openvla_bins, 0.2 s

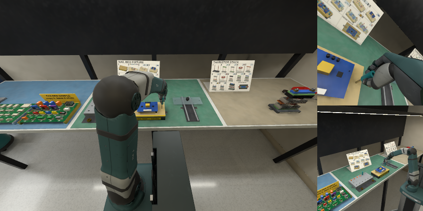R 26 -36 795, 0 73 69, 31 -65 69, 12, tips 14 32 125, 21 59 126, 4 58 125. Base. Head -92 43. Camera 648, 0 -73 -68

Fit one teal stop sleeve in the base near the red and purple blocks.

128 139 138 128 128 128 0 128 128 128 128 128 128 128 128 128 128 128 128 128 128
